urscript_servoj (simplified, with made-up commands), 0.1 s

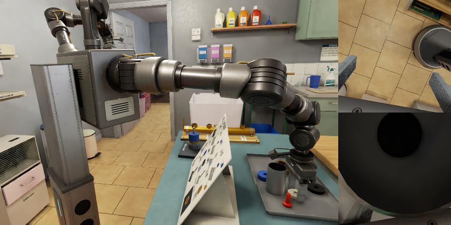R joints 89 71 -123 69 -58 11 142, 416 -677 18, 0 0 -100, 77 63 0, 55. L joints 4 136 15 115 -65 50 90, 378 434 462, 14 -14 -98, -72 -70 0, 110. Torso joints 808. Base. Camera -309 -820 490, 66 71 -27, 73 -69 -3
right: servoj([1.5617, 1.2393, -2.1465, 1.1974, -1.0177, 0.1974, 2.4732])
right: rq_move(128)
left: servoj([0.0624, 2.3688, 0.2567, 2.0034, -1.1408, 0.8670, 1.5753])
left: rq_move(0)
set_torso([0.808])
set_base([0.000, 0.000, 0.0000])

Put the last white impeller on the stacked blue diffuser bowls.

right: rq_move(163)
set_base([0.000, 0.000, -0.0001])
